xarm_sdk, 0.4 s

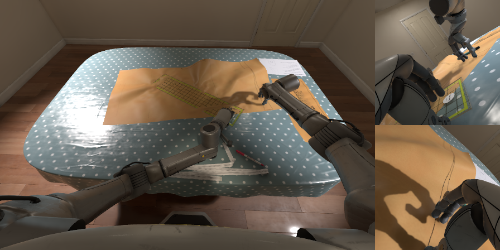R 816 -431 16, 3 -4 -100, 100 -6 3, 47, tips 13 19 134, 25 83 135, 6 83 135, -10 43 72. L 637 -195 32, 50 -28 -82, -71 41 -57, 33, tips 14 -26 134, 25 -75 135, 7 -75 135, -11 -44 71. Camera 130 0 663, 59 2 -80, 3 -100 0
right.set_servo_cartesian([816.3, -431.4, 16.5, 178.4, 2.0, 86.2])
right.set_gripper_position(389)
right.move_thumb(13.4, 19.2, 133.7)
right.move_index(25.3, 82.6, 135.2)
right.move_middle(6.4, 82.9, 135.1)
right.move_ring(-10.4, 43.2, 71.5)
left.set_servo_cartesian([636.9, -194.9, 31.7, -145.0, 0.3, -119.9])
left.set_gripper_position(269)
left.move_thumb(14.5, -25.9, 134.5)
left.move_index(25.4, -74.7, 135.3)
left.move_middle(7.1, -75.0, 135.2)
left.move_ring(-10.5, -43.5, 71.1)

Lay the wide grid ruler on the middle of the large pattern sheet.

right.set_servo_cartesian([808.1, -430.7, 11.4, 178.4, 1.8, 86.0])
right.set_gripper_position(391)
right.move_thumb(13.3, 19.1, 133.7)
right.move_index(25.3, 82.8, 135.3)
right.move_middle(6.4, 83.1, 135.2)
right.move_ring(-10.2, 43.0, 71.0)
left.set_servo_cartesian([629.3, -192.2, 31.8, -145.1, 0.3, -119.9])
left.set_gripper_position(268)
left.move_thumb(14.3, -26.1, 134.5)
left.move_index(25.8, -74.0, 135.6)
left.move_middle(7.0, -74.2, 135.4)
